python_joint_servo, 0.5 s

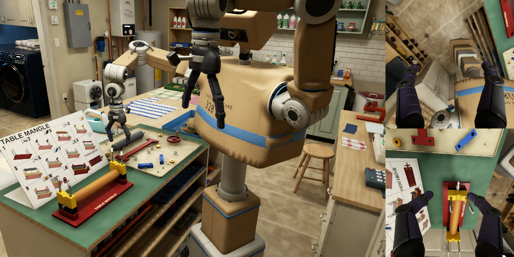R joints 114 56 -126 108 -70 7 19, 355 -394 190, 0 0 -100, -51 86 0, 69, tips 0 -42 147, 0 44 147. L joints 165 10 -141 91 -69 72 -121, 340 231 520, 0 0 -100, 0 -100 0, 126, tips 0 75 146, 0 -74 147. Torso joints 687. Base. Camera 684 733 725, -50 -78 -38, -85 53 4
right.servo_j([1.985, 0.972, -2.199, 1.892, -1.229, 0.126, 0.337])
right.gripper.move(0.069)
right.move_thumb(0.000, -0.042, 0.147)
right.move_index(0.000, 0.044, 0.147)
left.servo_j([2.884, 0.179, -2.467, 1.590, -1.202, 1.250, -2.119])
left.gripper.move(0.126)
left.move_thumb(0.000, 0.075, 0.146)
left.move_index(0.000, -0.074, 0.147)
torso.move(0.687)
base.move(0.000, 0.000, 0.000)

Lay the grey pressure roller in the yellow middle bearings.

right.servo_j([1.896, 1.286, -2.252, 1.781, -1.188, 0.011, -0.058])
right.gripper.move(0.055)
right.move_thumb(0.000, -0.037, 0.146)
right.move_index(0.000, 0.035, 0.146)
left.servo_j([2.880, 0.180, -2.467, 1.590, -1.201, 1.247, -2.118])
